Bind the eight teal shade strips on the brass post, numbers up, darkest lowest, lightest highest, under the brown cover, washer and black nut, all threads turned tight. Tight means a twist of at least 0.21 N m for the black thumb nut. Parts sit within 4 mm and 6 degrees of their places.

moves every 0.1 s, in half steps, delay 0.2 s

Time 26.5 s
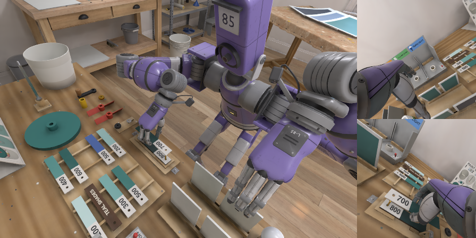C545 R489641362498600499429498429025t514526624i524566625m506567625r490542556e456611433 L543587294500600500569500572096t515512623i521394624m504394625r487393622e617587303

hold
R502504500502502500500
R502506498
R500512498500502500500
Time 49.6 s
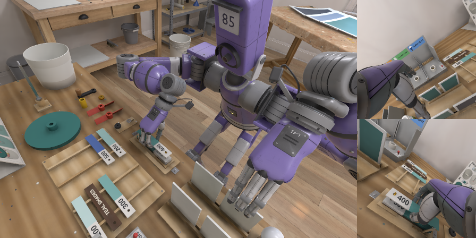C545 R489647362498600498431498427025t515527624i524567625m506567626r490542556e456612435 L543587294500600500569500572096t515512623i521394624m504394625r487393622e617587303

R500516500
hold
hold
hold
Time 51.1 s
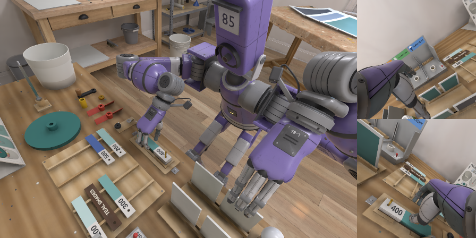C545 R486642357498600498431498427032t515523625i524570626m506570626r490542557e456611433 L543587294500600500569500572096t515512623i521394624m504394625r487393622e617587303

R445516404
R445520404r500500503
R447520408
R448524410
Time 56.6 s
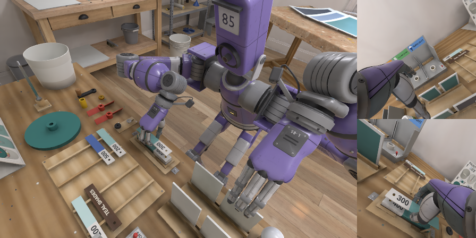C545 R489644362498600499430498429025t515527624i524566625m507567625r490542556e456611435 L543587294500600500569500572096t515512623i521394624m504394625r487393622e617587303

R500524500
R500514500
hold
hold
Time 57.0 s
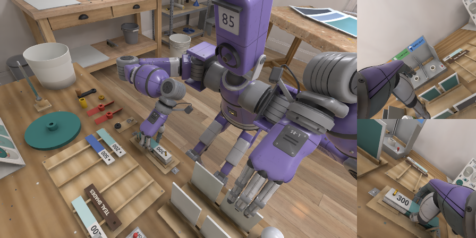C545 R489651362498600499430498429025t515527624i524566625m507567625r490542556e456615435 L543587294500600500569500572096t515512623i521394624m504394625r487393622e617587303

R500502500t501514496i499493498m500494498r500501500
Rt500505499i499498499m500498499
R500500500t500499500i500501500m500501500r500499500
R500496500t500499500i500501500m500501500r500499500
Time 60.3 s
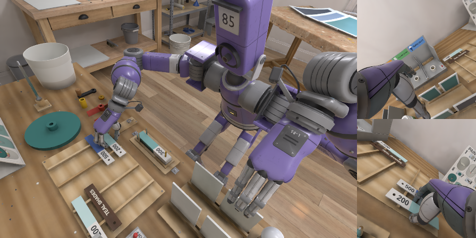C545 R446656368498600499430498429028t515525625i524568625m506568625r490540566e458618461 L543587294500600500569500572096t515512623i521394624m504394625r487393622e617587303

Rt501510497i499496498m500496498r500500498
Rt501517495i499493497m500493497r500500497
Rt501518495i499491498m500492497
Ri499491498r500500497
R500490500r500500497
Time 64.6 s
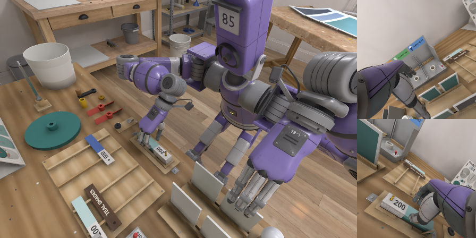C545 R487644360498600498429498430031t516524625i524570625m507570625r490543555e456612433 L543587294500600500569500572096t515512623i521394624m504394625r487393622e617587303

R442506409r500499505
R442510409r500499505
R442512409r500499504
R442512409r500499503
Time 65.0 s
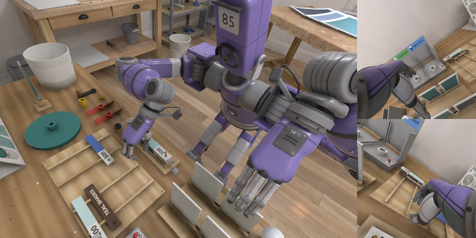C545 R477640342499600499429498430033t515523625i524570625m507570625r490542561e458611424 L543587294500600500569500572096t515512623i521394624m504394625r487393622e617587303

R442512409t500501500
R442514409
R444514410
R443514407
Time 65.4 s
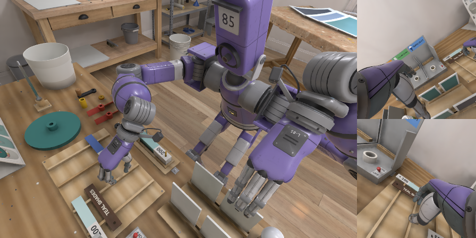C545 R464642322499600499429499430033t515523625i524570625m507570625r490540565e462611411 L543587294500600500569500572096t515512623i521394624m504394625r487393622e617587303

R446516414
R452520423
R470528450498500502500
R486532477
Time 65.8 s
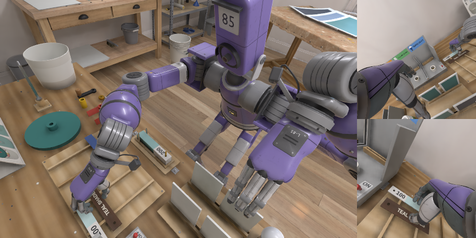C545 R452645303499600499429499430032t516524625i524570625m507570625r490540566e472611395 L543587294500600500569500572096t515512623i521394624m504394625r487393622e617587303

R493524493
hold
hold
hold
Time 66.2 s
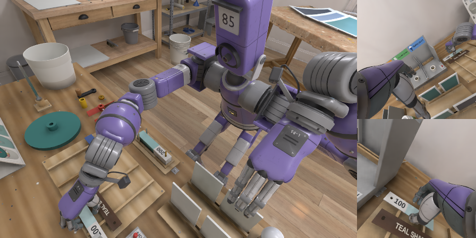C545 R448651296499600499429498430032t516524625i524570625m507570625r490540566e478612388 L543587294500600500570500572096t515512623i521394624m504394625r487393622e617587303

R500512502
R502522502
R502526500
R502522500
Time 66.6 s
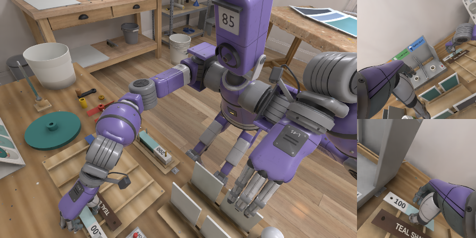C545 R448652296498600498429498430032t516524625i524570625m507570625r490540566e478613388 L543587294500600500569500572096t515512623i521394624m504394625r487393622e617587303

R502512500
hold
hold
Rt499505500i500496500m500496500
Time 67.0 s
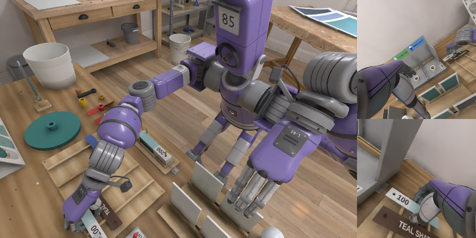C545 R448656296498600498429498430032t516524625i524570625m507570625r490540566e478615389 L543587294500600500569500572096t515512623i521394624m504394625r487393622e617587303

hold
Rt500505500i500496500m500496500
Rt500504499i500499500m499499500
Rt501510497i499497499m499496498r500500499
Rt502517495i499493498m499493497r500500497
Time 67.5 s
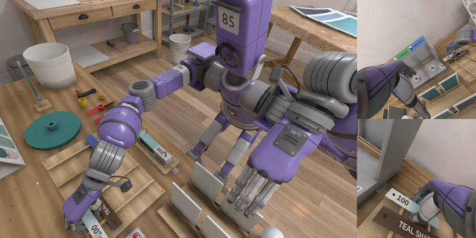C545 R448656296498600498429498430027t515526625i524568625m507568625r490540566e478615389 L543587294500600500569500572096t515512623i521394624m504394625r487393622e617587303

R500492500t502518495i499492498m500492497
R500474500i499491498r500500497
R506456511r500500497
R519444530
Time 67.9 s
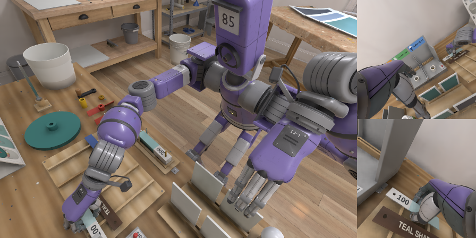C545 R448655296498600498429498430025t515528624i524568625m506568625r490540563e478615389 L543587294500600500569500572096t515512623i521394624m504394625r487393622e617587303

R533450554r500500497
R546468575
R553484586r500501497
R554490590
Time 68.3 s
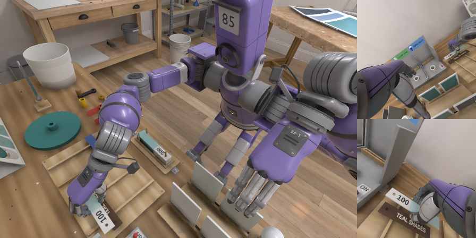C545 R453644304498600498429497430025t515528624i524568625m507568625r490540560e472610395 L543587294500600500570500572096t515512623i521394624m504394625r487393622e617587303

R556492590
R554492588r500501499
R554492588
R556492590
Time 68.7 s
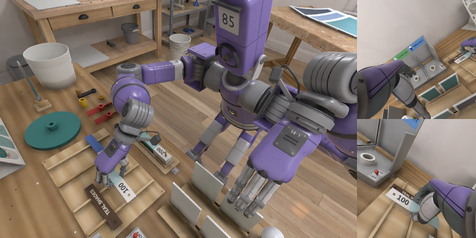C545 R465642324498600497429497430025t515528624i524568625m507568625r490541557e462610412 L543587294500600500570500572096t515512623i521394624m504394625r487393622e617587303

R556492590t501516496r500501499
R556494590
R554500586502498498500
R551506582
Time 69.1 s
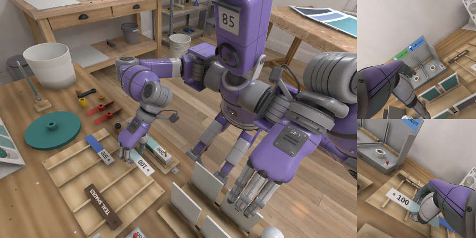C545 R477640343498600497429497430025t515528624i524568625m507568625r490542556e458610424 L543587294500600500570500572096t515512623i521394624m504394625r487393622e617587303

R543510570
R530510550
R518508527
R507504509
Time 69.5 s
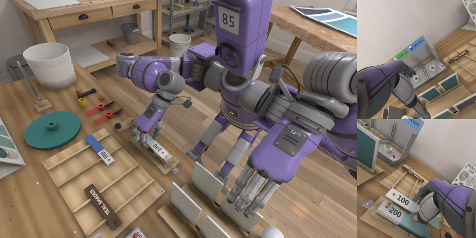C545 R488641360498600498429497429025t515528624i524568625m507568625r490543556e456610434 L543587294500600500570500572096t515512623i521394624m504394625r487393622e617587303

hold
R500500500
hold
hold
R502502502
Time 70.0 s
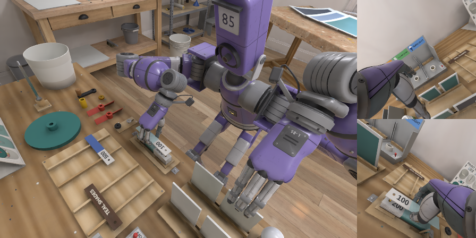C545 R489642362499600498429498429025t515528624i524568625m507568625r490543556e456610434 L543587294500600500569500572096t515512623i521394624m504394625r487393622e617587303

R504504503
R502506502
R500508500
R500510500
R500516500
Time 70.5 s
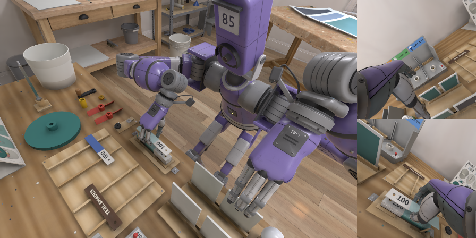C545 R489642362499600498429498429025t515528624i524568625m507568625r490543556e456611434 L543587294500600500569500572096t515512623i521394624m504394625r487393622e617587303

R500524500
R500528500
R500524500
R500514500
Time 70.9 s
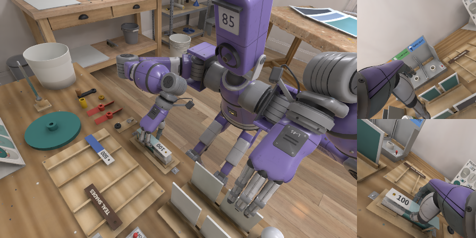C545 R489646362499600498429498429025t515528624i524568625m507568625r490543556e456613435 L543587294500600500569500572096t515512623i521394624m504394625r487393622e617587303

hold
hold
R500500500
hold
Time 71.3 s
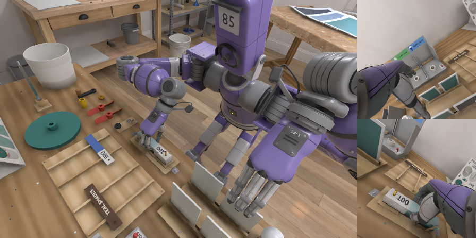C545 R489649362499600498429498429025t515528624i524568625m507568625r490543556e456615435 L543587294500600500569500572096t515512623i521394624m504394625r487393622e617587303

Rt500508498i499496499m500496499
R500502500t500501500i500499500m500499500
Rt500499500i500501500m500501500
R500500500t500499500i500502500m500502500
R500488500t500498500i500503500m500503500
R500472500
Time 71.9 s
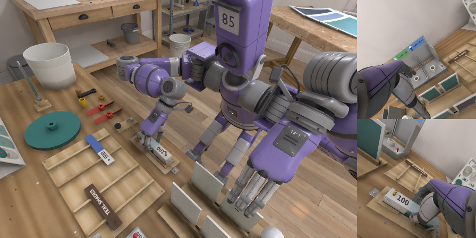C545 R489650362499600498429498429028t515526625i524569625m507569625r490543556e456615435 L543587294500600500569500572096t515512623i521394624m504394625r487393622e617587303

R490460484i500501500m500501500
R476456460500498500500t500498500i500499500m500499500r500498504
R460464435i500499500r500497506
R449484418t500499500r500498508
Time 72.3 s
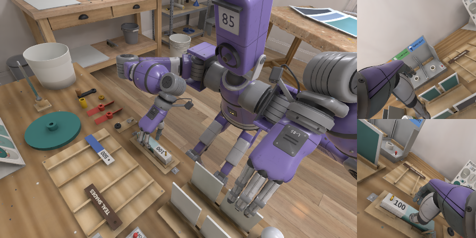C545 R487643360499600498429498429032t515524625i524571625m507571625r490543556e456612434 L543587294500600500569500572096t515512623i521394624m504394625r487393622e617587303

R444502411
R442510409r500500504
R442514409
R442516409
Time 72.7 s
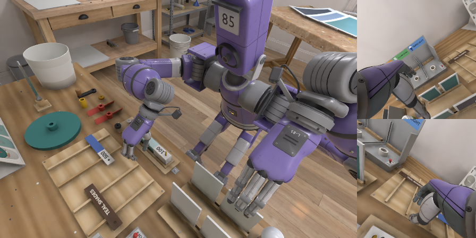C545 R475641340499600499430499429032t515523625i524570625m507570625r490540564e458611423 L543587294500600500569500572096t515512623i521394624m504394625r487393622e617587303

R442516409r500500501
R442516409
R444518413
R448522420
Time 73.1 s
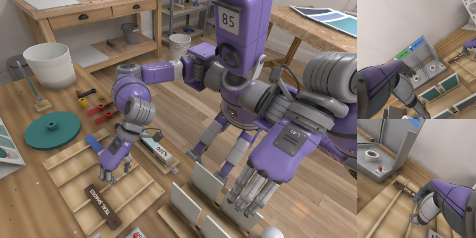C545 R464643322499600499430499429032t515523625i524570625m507570625r490540566e461612414 L543587294500600500569500572096t515512623i521394624m504394625r487393622e617587303

R462528439
R479532466
R492528487
R496514497
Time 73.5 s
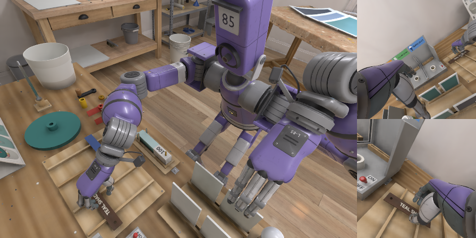C545 R455648307499600499430499429032t515523625i524570625m507570625r490540566e468613401 L543587294500600500569500572096t515512623i521394624m504394625r487393622e617587303

R498504500
hold
hold
R502510500500498500500
R502522500
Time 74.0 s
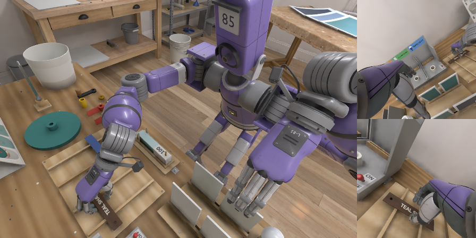C545 R454651306499600498430498429032t515523625i524570625m507570625r490540566e469614400 L543587294500600500569500572096t515512623i521394624m504394625r487393622e617587303

R502526502500498500500
R502522502
hold
R500504500
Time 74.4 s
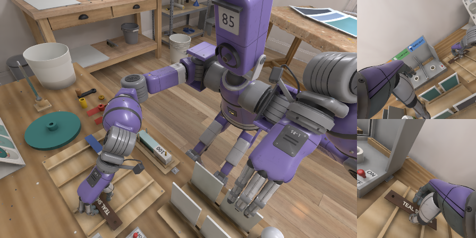C545 R454655307499600498431498428032t515523625i524570625m507570625r490540566e468616400 L543587294500600500569500572096t515512623i521394624m504394625r487393622e617587303

hold
hold
Rt500506500i500495500m500495500
hold
Rt500506500i500495500m500495500
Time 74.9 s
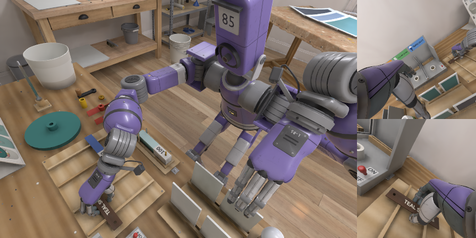C545 R454656307498600498431498428032t515523625i524570625m507570625r490540566e468617401 L543587294500600500569500572096t515512623i521394624m504394625r487393622e617587303

Rt501505498i500498499m500499499
Rt501512497i499496499m499496498r500500498
Rt502518495i499493498m499493497r500500497
R500490500t502518495i499491498m499492497
R500474500i499490497m500491497r500500497
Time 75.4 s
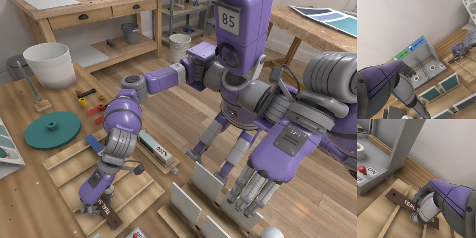C545 R454656307498600498431498428026t515526624i524567626m507568625r490540566e468617401 L543587294500600500569500572096t515512623i521394624m504394625r487393622e617587303

R506456511t501517495r500500497
R519444530
R534448552r500500497
R545466572
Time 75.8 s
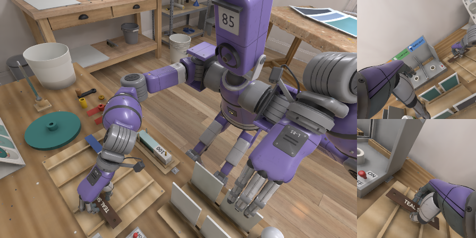C545 R455651307498600498431498428025t515527624i524567625m506567625r490540562e468615401 L543587294500600500569500572096t515512623i521394624m504394625r487393622e617587303

R553480586502502500500r500501497
R554486588
R556488587
R556488589r500501498
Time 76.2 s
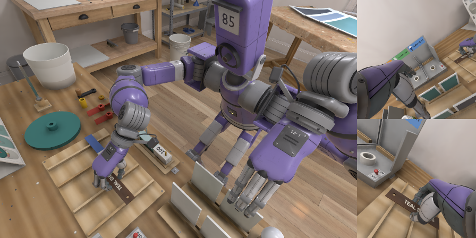C545 R464643322498600498430497428025t515527624i524567625m507567625r490540559e462611412 L543587294500600500570500572096t515512623i521394624m504394625r487393622e617587303

R556490590
R554492588502502498500
R554498586r500501499
R550506579
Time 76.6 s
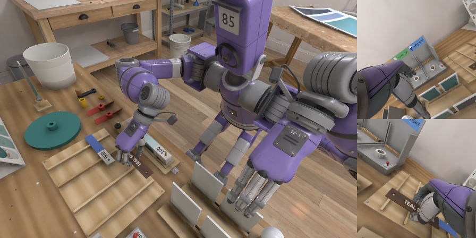C545 R476640341497600498430497429025t515527624i524567625m507567625r490542556e458611424 L543587294500600500570500572096t515512623i521394624m504394625r487393622e617587303

R542510566
R531510548
R518508527
hold
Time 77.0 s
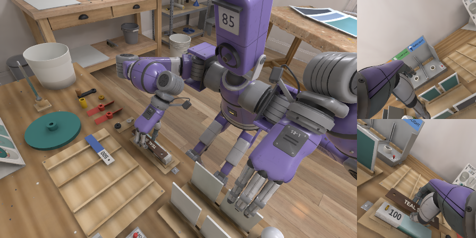C545 R486641358498600498429497429025t515527624i524567625m507567625r490543555e456610432 L543587294500600500570500572096t515512623i521394624m504394625r487393622e617587303

hold
hold
R502502500
R502504500
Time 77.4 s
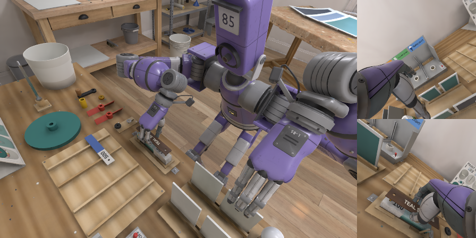C545 R489642362498600499429498429025t515527624i524567625m507567625r490543555e456611434 L543587294500600500569500572096t515512623i521394624m504394625r487393622e617587303

R502510500
R502516500
R500522500
R500524500
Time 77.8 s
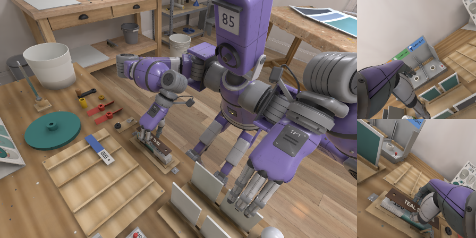C545 R489643362498600499429498429025t515527624i524567625m507567625r490543555e456611434 L543587294500600500569500572096t515512623i521394624m504394625r487393622e617587303

R500522500
R500516500
hold
R500502500
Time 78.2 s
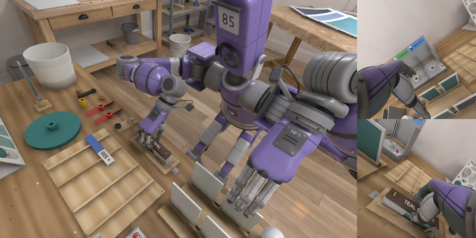C545 R489647362498600499429498429025t515527624i524567625m507567625r490543555e456614434 L543587294500600500569500572096t515512623i521394624m504394625r487393622e617587303

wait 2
R500502500t501509498i499496499m500496499
Rt500499500i500499500m500499500
Ri500501500m500501500
R500496500t500499500i500502500m500502500
